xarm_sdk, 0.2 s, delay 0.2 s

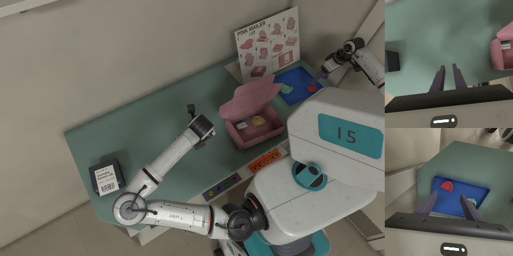R 523 -529 943, 21 4 -98, -17 99 0, 74. L 390 242 1025, 31 1 -95, 3 -100 0, 24. Base. Camera -43 424 1902, 48 -21 -85, -40 -92 0
right.set_servo_cartesian([522.5, -528.8, 942.7, 180.0, 12.2, -170.3])
right.set_gripper_position(489)
left.set_servo_cartesian([390.4, 242.0, 1025.4, 179.8, -18.0, 1.9])
left.set_gripper_position(161)
base.move(0.0, 0.0, 0.0)

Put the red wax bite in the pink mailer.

right.set_servo_cartesian([527.5, -537.3, 941.7, 180.0, 12.2, -173.8])
left.set_servo_cartesian([390.6, 241.9, 1025.0, 179.8, -18.0, 1.9])
